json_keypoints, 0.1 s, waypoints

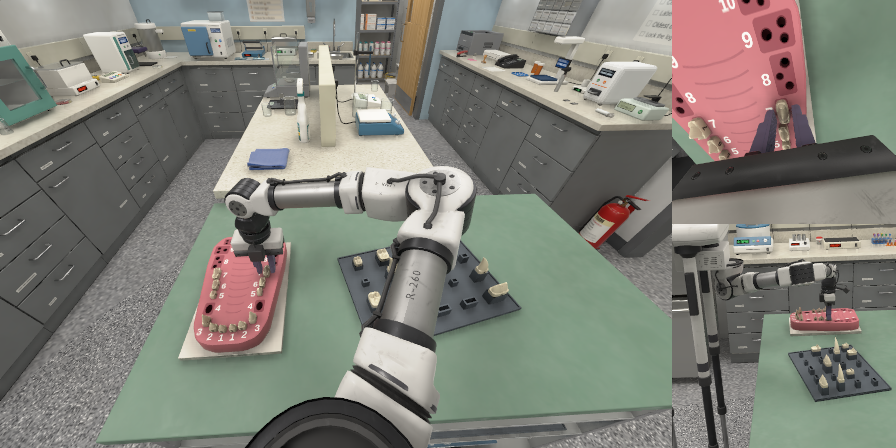R 682 152 78, 0 0 -100, 1 -100 0, 23. Base. Head -3 42. Camera 254 -5 608, 74 -5 -67, -6 -100 0
{"arm": {"points": [682.2, 151.1, 198.0, 681.7, 172.9, 78.1, 682.2, 130.2, 77.9]}, "base": [0.0, 0.0, 0.000], "head": [-0.061, 0.733]}

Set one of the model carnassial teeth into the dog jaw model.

{"arm": {"points": [677.6, 112.2, 256.0, 672.7, 140.1, 136.1, 681.9, 85.0, 135.9]}, "base": [0.4, -0.1, 0.000], "head": [-0.049, 0.735]}
